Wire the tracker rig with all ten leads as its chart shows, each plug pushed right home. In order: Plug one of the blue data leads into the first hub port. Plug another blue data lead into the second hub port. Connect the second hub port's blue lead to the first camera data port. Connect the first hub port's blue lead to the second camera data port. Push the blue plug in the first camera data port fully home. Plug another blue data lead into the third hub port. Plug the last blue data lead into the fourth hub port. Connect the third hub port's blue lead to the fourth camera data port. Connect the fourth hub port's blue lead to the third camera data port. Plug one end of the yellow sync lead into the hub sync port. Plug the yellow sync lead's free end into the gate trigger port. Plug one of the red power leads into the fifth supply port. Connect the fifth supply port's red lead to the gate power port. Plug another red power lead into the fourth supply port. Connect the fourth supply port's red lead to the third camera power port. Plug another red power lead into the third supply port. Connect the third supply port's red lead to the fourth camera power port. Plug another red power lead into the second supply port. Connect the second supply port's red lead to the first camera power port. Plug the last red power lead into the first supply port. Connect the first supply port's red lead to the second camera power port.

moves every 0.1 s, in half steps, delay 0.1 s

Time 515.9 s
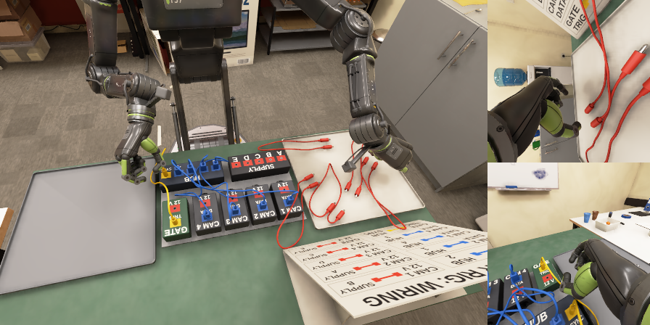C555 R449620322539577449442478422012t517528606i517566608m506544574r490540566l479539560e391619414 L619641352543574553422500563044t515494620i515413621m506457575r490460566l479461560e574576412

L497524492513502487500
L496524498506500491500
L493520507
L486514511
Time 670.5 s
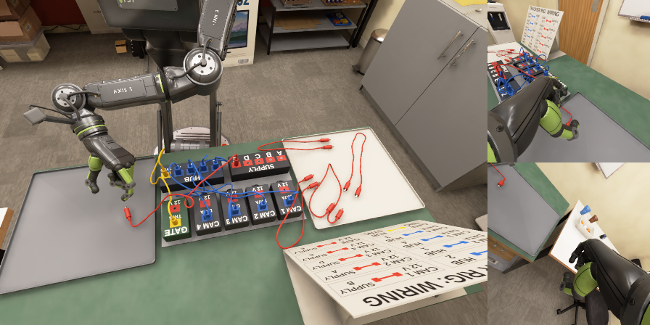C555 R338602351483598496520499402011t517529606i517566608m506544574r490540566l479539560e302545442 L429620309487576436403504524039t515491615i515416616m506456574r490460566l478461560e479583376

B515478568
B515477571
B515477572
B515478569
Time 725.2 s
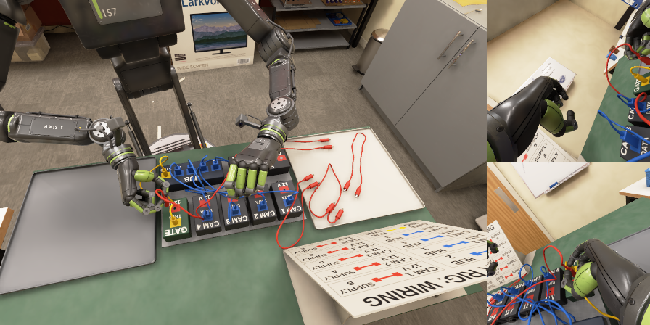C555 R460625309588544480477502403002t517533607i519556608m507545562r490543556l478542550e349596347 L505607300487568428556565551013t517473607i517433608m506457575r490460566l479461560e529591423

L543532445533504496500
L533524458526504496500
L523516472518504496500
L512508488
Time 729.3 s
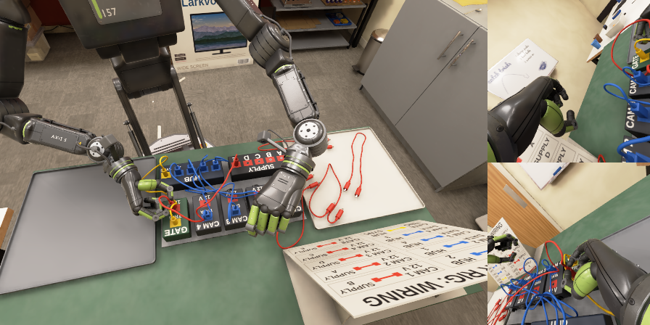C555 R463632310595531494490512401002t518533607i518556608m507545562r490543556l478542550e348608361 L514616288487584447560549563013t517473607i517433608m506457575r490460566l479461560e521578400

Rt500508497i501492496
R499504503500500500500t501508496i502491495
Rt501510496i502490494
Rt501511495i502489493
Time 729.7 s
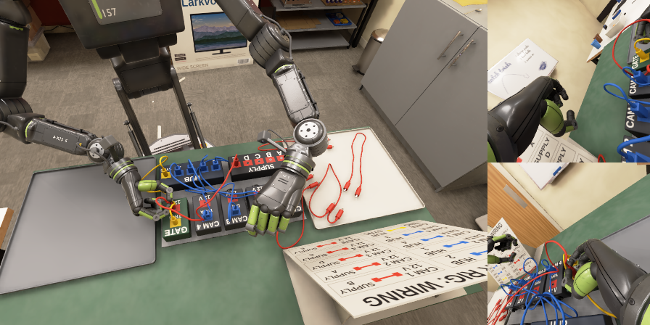C555 R463632310595530494490512401000t518537605i520553607m507545562r490543556l478542550e348609362 L514616289487584447560549563013t517473607i517433608m506457575r490460566l479461560e521578400

R499502503t501512495i501488493
Rt501512494
R499502503500500504500
R501502502501500509500t502512494i502488492
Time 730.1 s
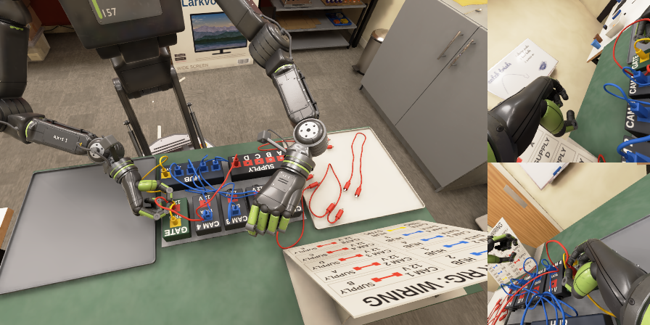C555 R463632310595531494490512401000t518538604i520551607m507545562r490543556l478542550e348609362 L514616289487584447560549563013t517473607i517433608m506457575r490460566l479461560e521578400

R504500502498500513500t502512495i502489494
R505496504496500517500t502512494i502489493
R505496504497500518500
Rt502513493i503488491
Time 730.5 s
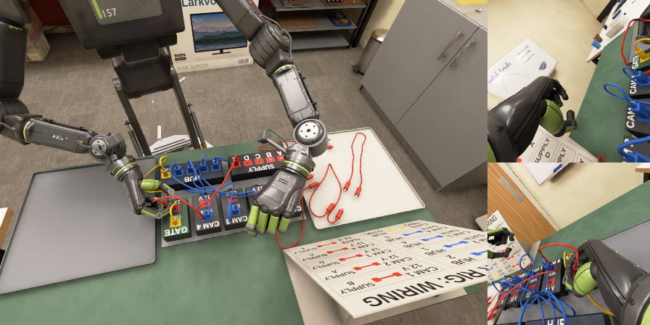C555 R464633310590542494488510401000t517540605i520549607m507545562r490543556l478542550e350607358 L514616288487584447560549563013t517473607i517433608m506457575r490460566l479461560e521578400

hold
hold
hold
Rt502508495i502493494m500500502r499500502l500499501
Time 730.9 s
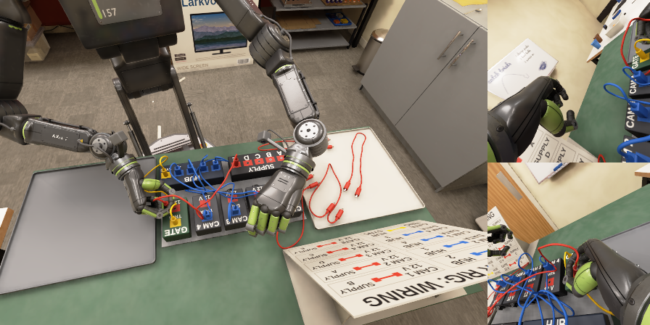C555 R464633310590543494488510401000t517540605i520549607m507545562r490543556l478542550e350606357 L514616288487584447560549563013t517473607i517433608m506457575r490460566l479461560e521578400

Rt501498500i500506499m500499504r500498506l501499503
Rt500489502i498516500m500497508r500498505l501498507
Rt500487502i498516501m500499507r500498507l500499505
Rm500500506l500499503
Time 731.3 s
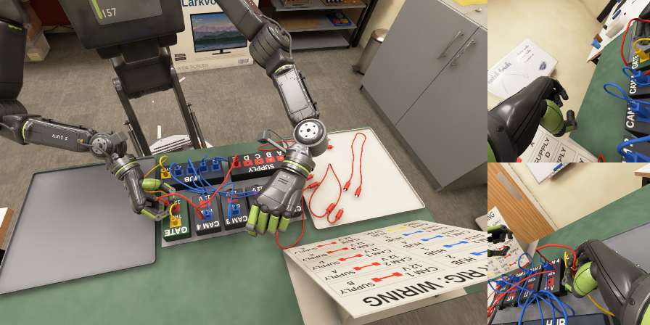C555 R464633310590543494488510401005t517532606i518562607m507543569r490541562l479540556e350606357 L514616289487584447560549563013t517473607i517433608m506457575r490460566l479461560e521578400

Rm500501505r500500504l500500502
Rr500500502
Rl500500502
hold
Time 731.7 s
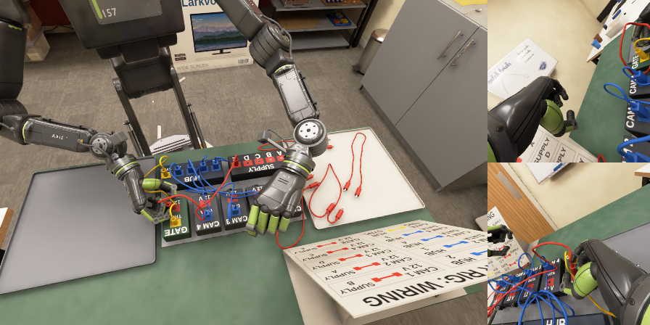C555 R464633310590543494488510401012t517528607i517566608m507543574r490540566l478540558e350606357 L514616288487584447560549563013t517473607i517433608m506457575r490460566l479461560e521578400

hold
R497498502l501500501
R494498501
R491498501
R491498501
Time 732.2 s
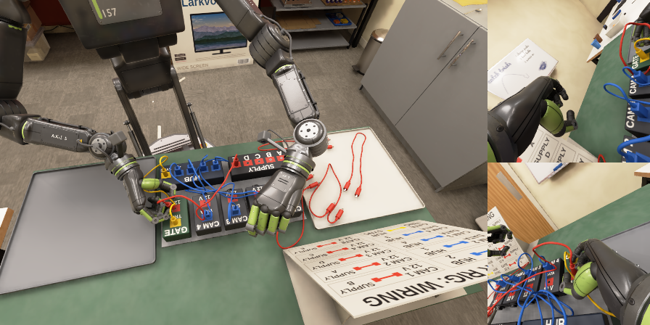C555 R463633310590543494488510401012t517528607i517566608m507544574r490540566l479539559e349606357 L514616288487584447560549563013t517473607i517433608m506457575r490460566l479461560e521578400

hold
hold
hold
R498498501499500503500
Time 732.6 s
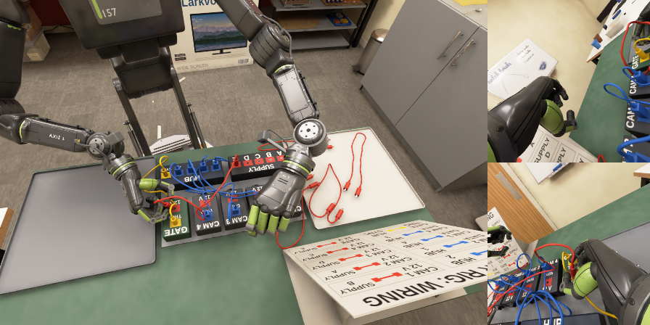C555 R462633310590543494488510401012t517528607i517566608m507544574r490540566l479539559e348606357 L514616288487584447560549563013t517473607i517433608m506457575r490460566l479461560e521578400

R498500501497500507500
R498504501495500508500
R498506501495498510500
R498508501492498514500
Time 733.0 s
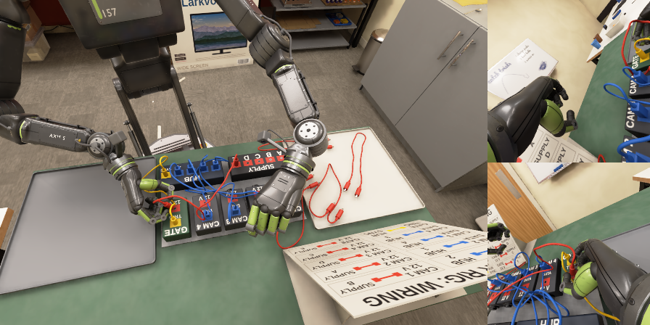C555 R462634310587548493488506401012t517528607i517566608m507544574r490540566l479539560e349605356 L514616288487584447560549563013t517473607i517433608m506457575r490460566l479461560e521578400

R498508501491498512500
R500504500494498509500
R500502500495500508500
R499500503498500504500
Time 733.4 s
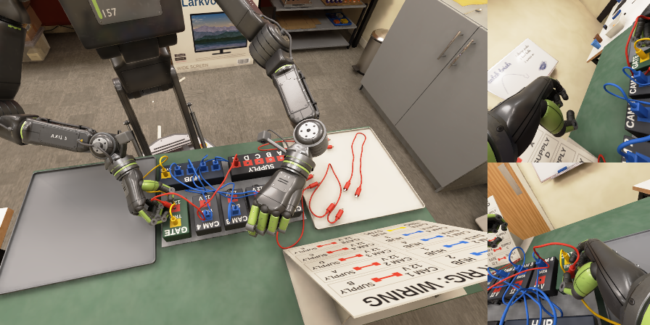C555 R461636309584554491489501401012t517528607i517566608m507544574r490540566l479539560e349605356 L514616288487584447560549563013t517473607i517433608m506457575r490460566l479461560e521578400

hold
hold
hold
hold
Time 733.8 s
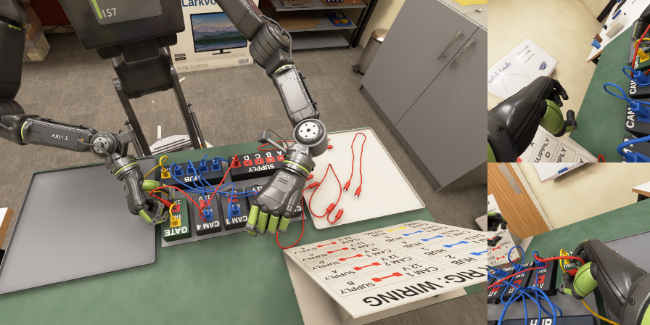C555 R461636310583555491489500401012t517528607i517566608m507544574r490540566l479539560e350605356 L514616289487584447560549563013t517473607i517433608m506457575r490460566l479461560e521578400

hold
hold
hold
R496498500t500498500i500502500
R491498501t499494500i499506500
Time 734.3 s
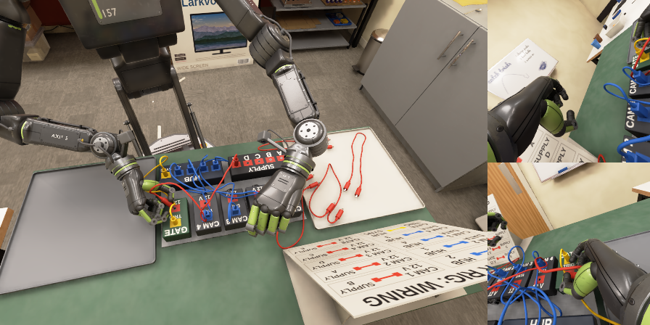C555 R461636310583555491489500401012t517528607i517566608m507544574r490540566l479539560e350605356 L514616289487584447560549563013t517473607i517433608m506457575r490460566l479461560e521578400

R482498502i499505500
R477498500
R473496498t500499500
R473496498e477486498
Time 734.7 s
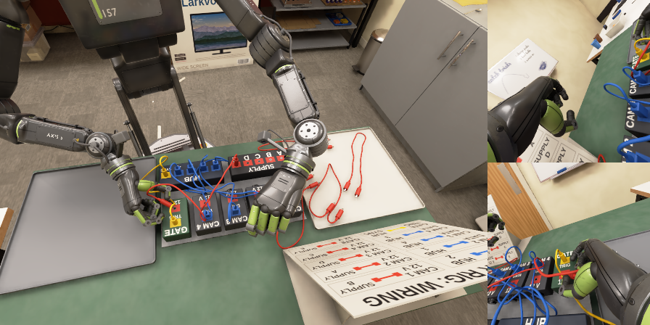C555 R458636309583555491489500401021t516522607i517572608m507544574r490540566l479539560e347604356 L514616289487584447560549563013t517473607i517433608m506457575r490460566l479461560e521578400

R471500499e476486499
R471502499e478488502
R471504499
R468504498
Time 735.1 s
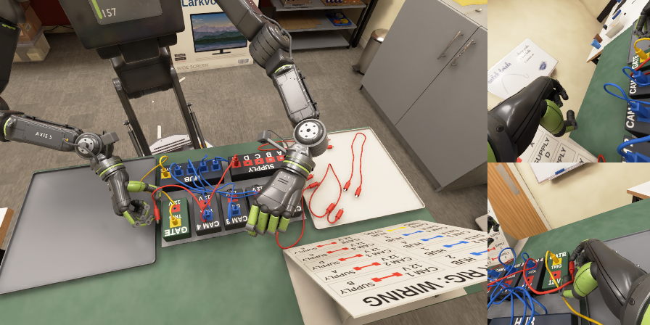C555 R451637309583555491489500401021t517522607i517572608m507544574r490540566l479539560e340601357 L514616288487584447560549563013t517473607i517433608m506457575r490460566l479461560e521578400

R468506498
R467508499
R467506499
R463504497
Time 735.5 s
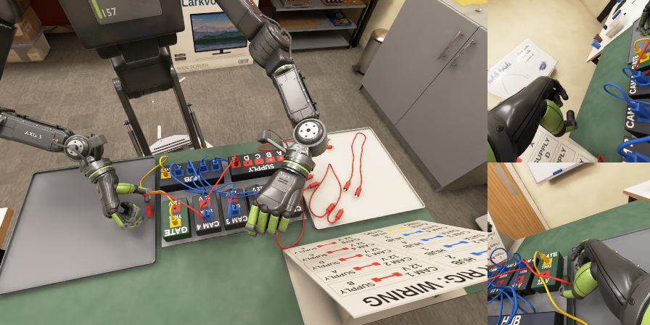C555 R444639308583555491489500401021t517522607i517572608m507544574r490540566l479539560e334599359 L514616289487584447560549563013t517473607i517433608m506457575r490460566l479461560e521578400

R460500496
R458496497
R461488498500500504500e470468493
R466476498501500509500e474458481
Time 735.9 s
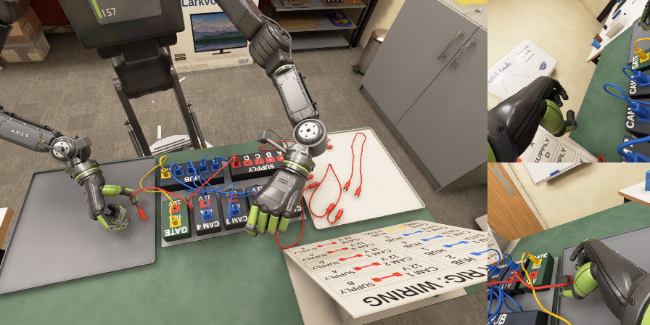C555 R436639307583555491489500401021t517522607i517572608m507544574r490540566l479539560e329596361 L514616288487584447560549563013t517473607i517433608m506457575r490460566l479461560e521578400

R477454498502500518500
R489436497503500528500
R494426499504500533500
R497428502504498533500
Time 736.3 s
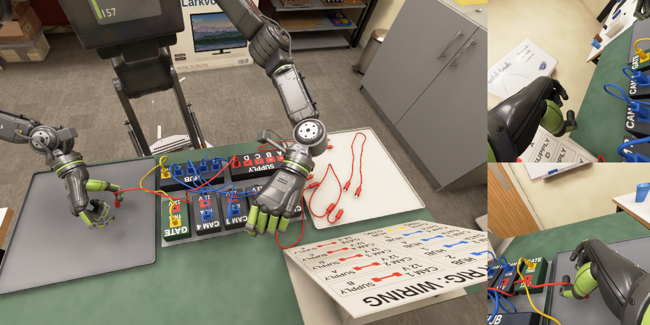C555 R430629305573568491488500401021t517522607i517572608m507544574r490540566l479539560e325582352 L514616288487584447560549563013t517473607i517433608m506457575r490460566l479461560e521578400

R498444504503498528500
R498462504503498520500
R499478503
hold
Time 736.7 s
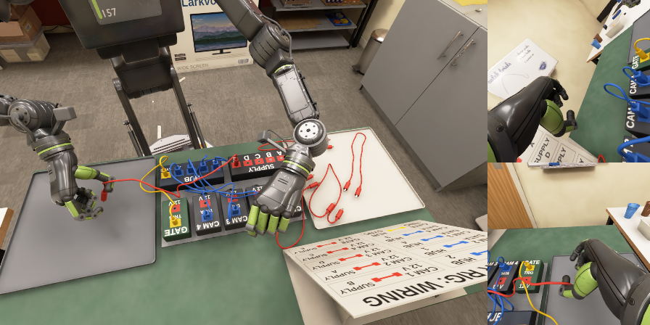C555 R429620306560579493489500401021t517522607i517572608m507544574r490540566l479539560e327578348 L514616288487584447560549563013t517473607i517433608m506457575r490460566l479461560e521578400

hold
hold
hold
hold
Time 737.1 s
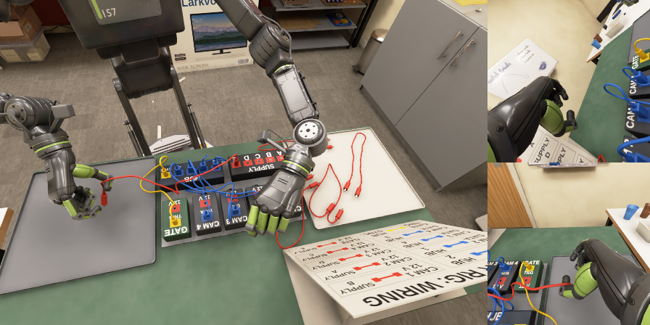C555 R429619306560580494490500401021t517522607i517572608m507544574r490540566l479539560e327578347 L514616288487584447560549563013t517473607i517433608m506457575r490460566l479461560e521578400

hold
hold
R498508497
R494518490
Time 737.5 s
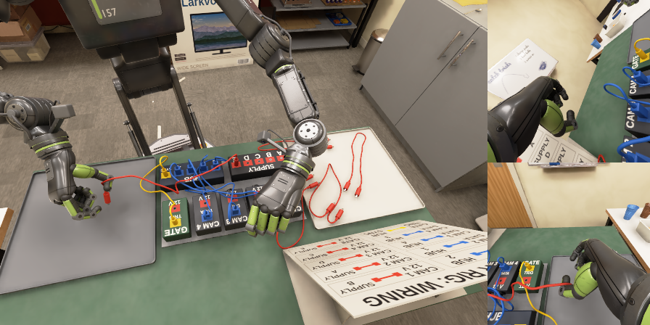C555 R429619306560580494490500401021t517522607i517572608m507544574r490540566l479539560e327578347 L514616288487584447560549563013t517473607i517433608m506457575r490460566l479461560e521578400

R487532480e498500501
R483544473e499502503
R482548471
R485550476
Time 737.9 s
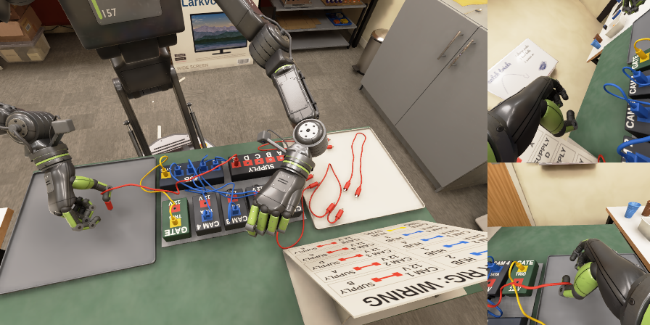C555 R426627300560580494490500401021t517522607i517572608m507544574r490540566l479539560e326579348 L514616288487584447560549563013t517473607i517433608m506457575r490460566l479461560e521578400

R489548483
R494542490
R498538497
R502532503
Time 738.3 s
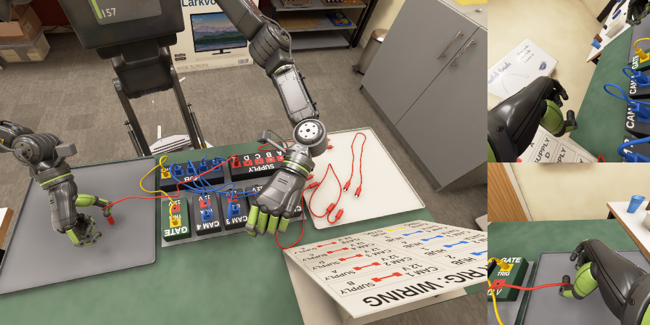C555 R424637297560580494490500401021t517522607i517572608m507544574r490540566l479539560e327582349 L514616288487584447560549563013t517473607i517433608m506457575r490460566l479461560e521578400

R504528510
R504524514
R503524517
R503522517
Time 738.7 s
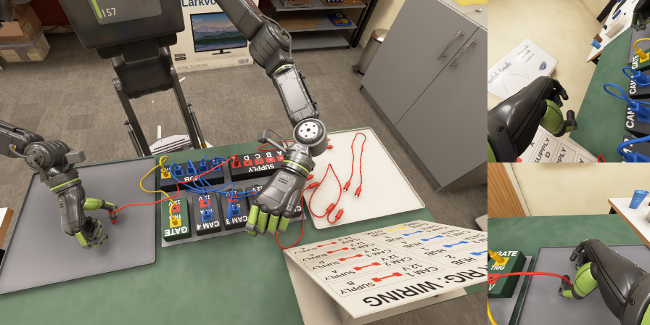C555 R425644299560580494490500401021t518521607i517572608m507544574r490540566l479539560e329586351 L514616289487584447560549563013t517473607i517433608m506457575r490460566l479461560e521578400

R505522516e508512502
R506518517
R505514520
R501512525
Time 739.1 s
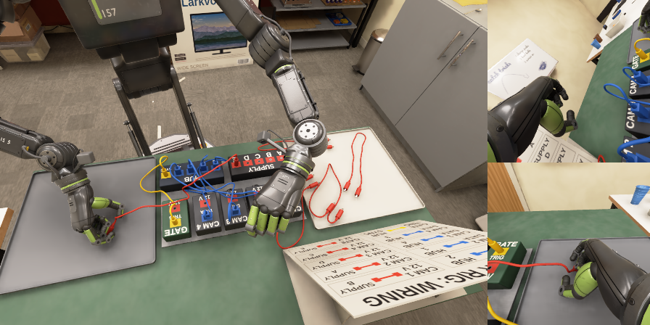C555 R426649302560580494490500401021t517522607i517572608m507544574r490540566l479539560e330589353 L514616288487584447560549563013t517473607i517433608m506457575r490460566l479461560e521578400

R497506530
R496502531
R495502534
R495502534
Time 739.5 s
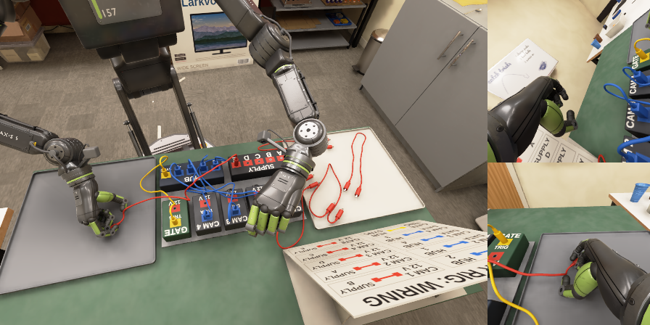C555 R426650308560580493490500401021t517522607i517572608m507544574r490540566l479539560e328590355 L514616289487584447560549563013t517473607i517433608m506457575r490460566l479461560e521578400

R494502528m499500500
R495500519
hold
hold
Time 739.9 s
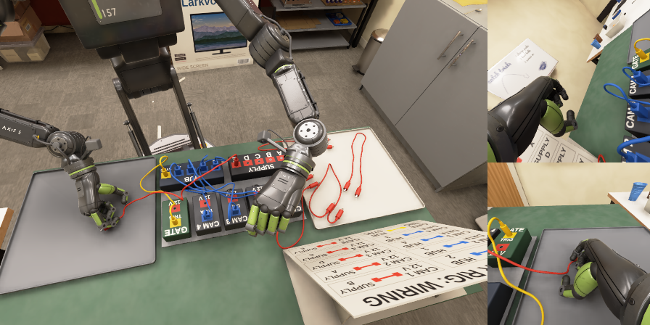C555 R425650312560580493490500401021t517522607i517572608m506544574r490540566l479539560e327590357 L514616289487584447560549563013t517473607i517433608m506457575r490460566l479461560e521578400

hold
Rm501500500
hold
R499498503t501505500i501495500
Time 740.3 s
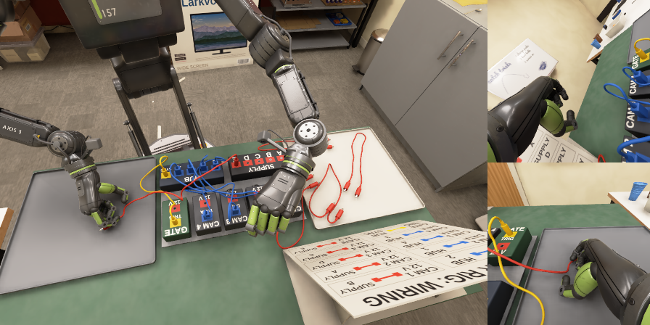C555 R425651312560580494490500401021t517522607i517572608m506544574r490540566l479539560e327590357 L514616288487584447560549563013t517473607i517433608m506457575r490460566l479461560e521578400

R499492503t500504499i500496499m500500499r500500499l500500499
R499484503t500509498i501492497m500500497r500500497l500500497
R500468500t501513496i502488495
R502460499499500503500t501512496m500500497r500500497l501500497
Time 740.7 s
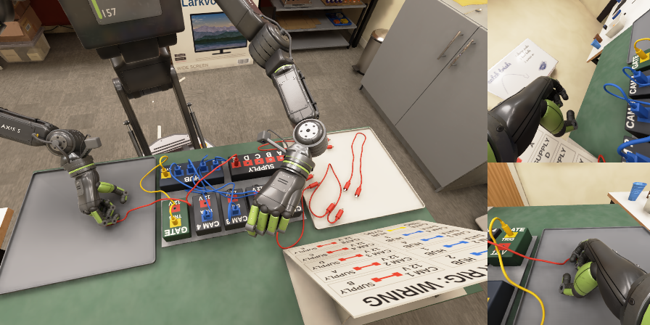C555 R424649313560580494490500401014t517527606i517567607m506544573r490540565l479539558e326590357 L514616288487584447560549563013t517473607i517433608m506457575r490460566l479461560e521578400

R502462499500494507500t500496501i500501502m500500502r500500502l500500502
R502468499502488511500i498508504r500500502l500500502e499470475
R501476497502482518500t499491503
R502480496500476523500r500500501l500500501
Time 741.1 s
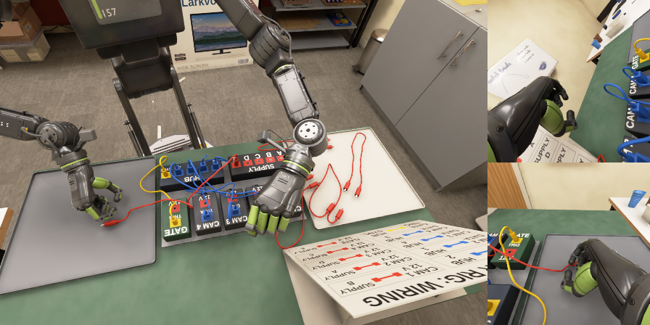C555 R424642312556582496494500400008t517530605i518563606m507543573r490540565l479539558e325585353 L514616289487584447560549563013t517473607i517433608m506457575r490460566l479461560e521578400

R504482495500474526500t500499501
R504484495497474525500
R502484496497474525500
R502484496497474525500
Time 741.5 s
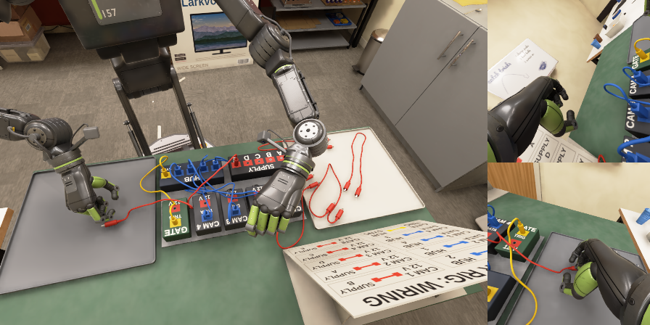C555 R424639311540592505512499401013t517527606i517567607m507544574r490540566l478539559e327580348 L514616288487584447560549563013t517473607i517433608m506457575r490460566l479461560e521578400

R503484498494474525500
R503484498493474523500
R503486498491474524500
R503486498491476524500
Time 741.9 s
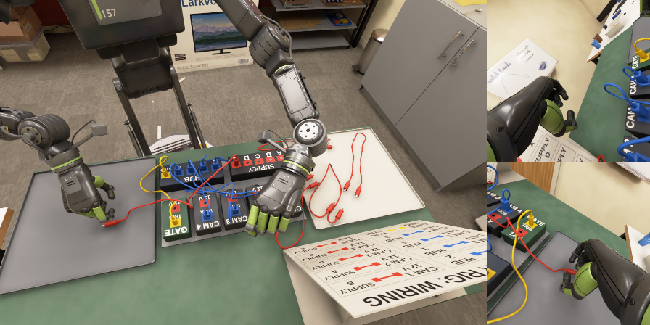C555 R424636310521598507532500405013t517527606i517567607m507544574r490540566l478539559e331576343 L514616288487584447560549563013t517473607i517433608m506457575r490460566l479461560e521578400

R503486498490476522500
R503486498489474523500
R503486501488474522500e520486483
R502486499485474521500
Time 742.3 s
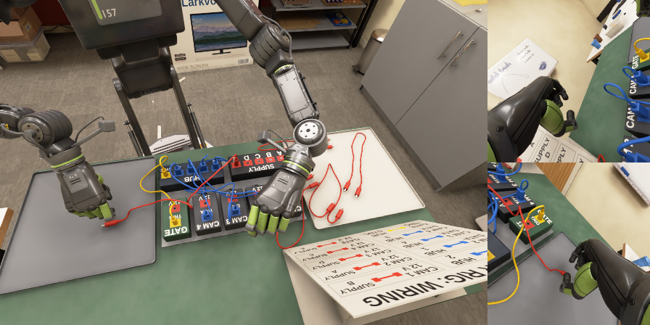C555 R424634309502600501549500413013t517527606i517567607m507544574r490540566l478539559e334575340 L514616288487584447560549563013t517473607i517433608m506457575r490460566l479461560e521578400

R502486499485474521500
R503488501485476521500
R503486501484476519500
R501488502484476517500
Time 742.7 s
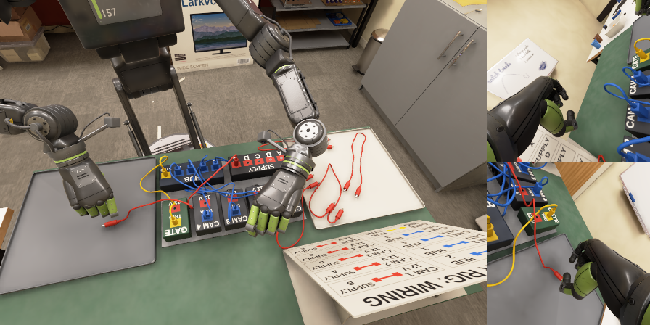C555 R424631308487598489565500424013t517527606i517567607m507544574r490540566l478539559e337572337 L514616288487584447560549563013t517473607i517433608m506457575r490460566l479461560e521578400

R501490502488482512500
R501494502493490507500
R498496501495496503500
R499496503498498501500
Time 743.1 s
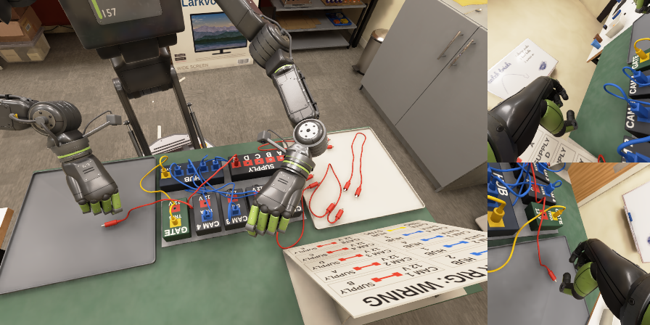C555 R424630307480595477575500434013t517527606i517567607m507544574r490540566l478539559e338571336 L514616288487584447560549563013t517473607i517433608m506457575r490460566l479461560e521578400

R499498503
hold
R499498498500502500500
R499500487498506501500
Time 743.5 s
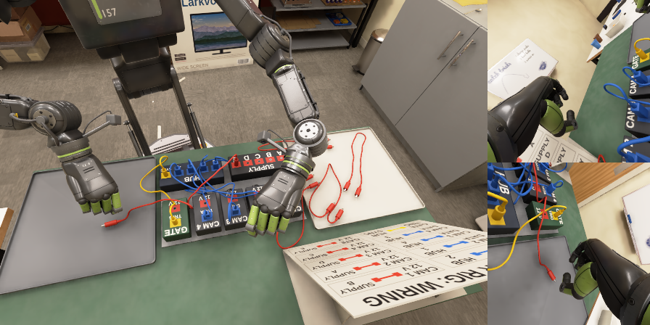C555 R424630307480595477575500434013t517527606i517567607m507544574r490540566l478539559e338571336 L514616288487584447560549563013t517473607i517433608m506457575r490460566l479461560e521578400

R496504474497512502500
R488508465496522505500
R483512466494530506500
R479512478494534506500
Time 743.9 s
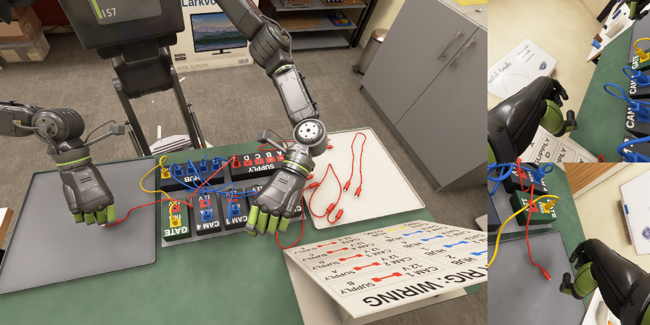C555 R421632300473594478564500423013t517527606i517567607m507544574r490540566l478539559e342573335 L514616288487584447560549563013t517473607i517433608m506457575r490460566l479461560e521578400

R477512493495536508500
R474512504495536508500e525512494
R475510513495532508500
R481506514497524507500
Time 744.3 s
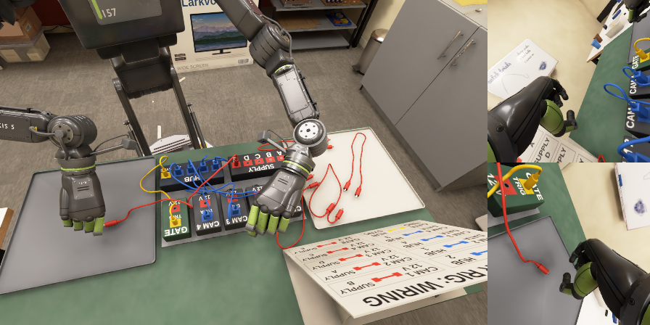C555 R416634299465592482544500410013t517527606i517567607m507544574r490540566l478539559e345576335 L514616288487584447560549563013t517473607i517433608m506457575r490460566l479461560e521578400

R487504513498516504500
hold
hold
R502502503
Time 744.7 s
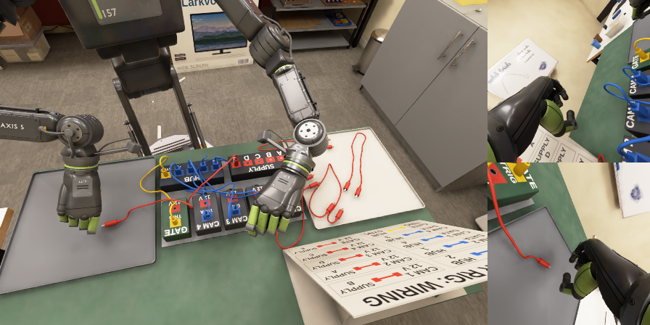C555 R413635301461591485535499406013t517527606i517567607m507544574r490540566l478539559e347577335 L514616288487584447560549563013t517473607i517433608m506457575r490460566l479461560e521578400

R505512504501498502500
R509526506501494502500
R516544507500488500500
R520556506499486498500
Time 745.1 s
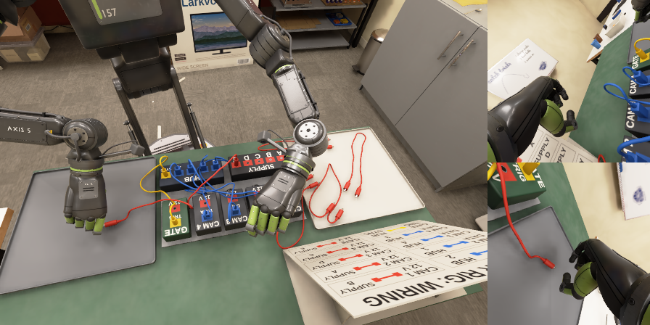C555 R416641302461591484539500408013t517527606i517567607m507544574r490540566l478539559e349580336 L514616288487584447560549563013t517473607i517433608m506457575r490460566l479461560e521578400

R517552508500488500500
R511540507500492500500
R505528504
R501518502499498498500
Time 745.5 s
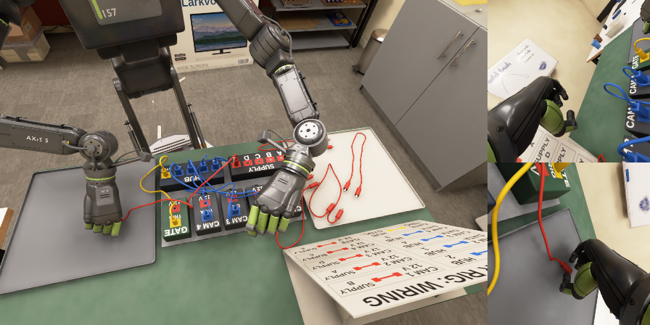C555 R418651303462591481545501411013t517527606i517567607m507544574r490540566l478539559e351584337 L514616288487584447560549563013t517473607i517433608m506457575r490460566l479461560e521578400

R498508501
R499504503
R499504503
Ri500501501
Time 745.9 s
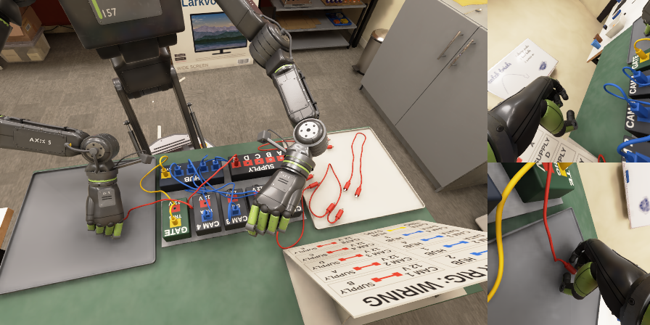C555 R418652302463591480545499411013t517527606i517567607m507544574r490540566l478539559e351585337 L514616289487584447560549563013t517473607i517433608m506457575r490460566l479461560e521578400

hold
hold
Rt501502500i500499501
Rt500505500i500496501
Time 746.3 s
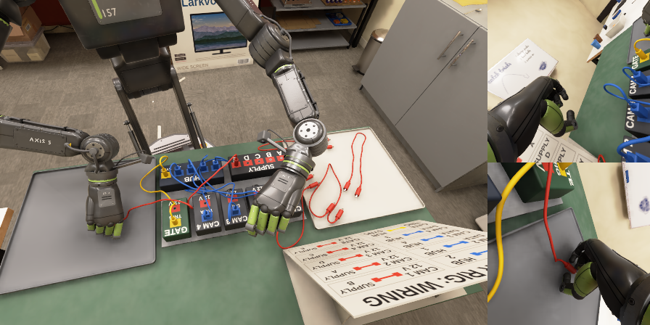C555 R418652302463591480545499411013t517527606i517567607m507544574r490540566l478539559e351585338 L514616289487584447560549563013t517473607i517433608m506457575r490460566l479461560e521578400

hold
Ri500496501
Ri500496501
Rt500501500i500495500
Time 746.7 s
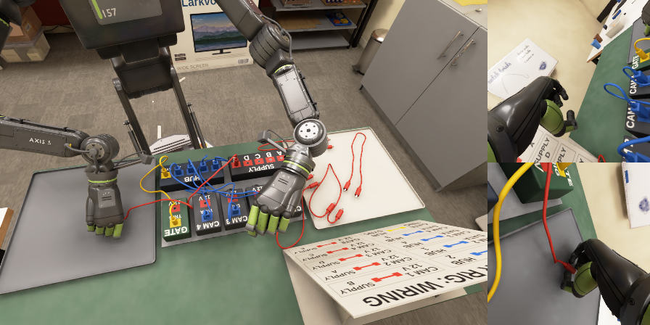C555 R419652302463591480545499411007t517532606i518564607m507544574r490540566l478539559e351585337 L514616288487584447560549563013t517473607i517433608m506457575r490460566l479461560e521578400

Rt501497500i501495500
Ri501495500
Rt500497500i500495500
hold
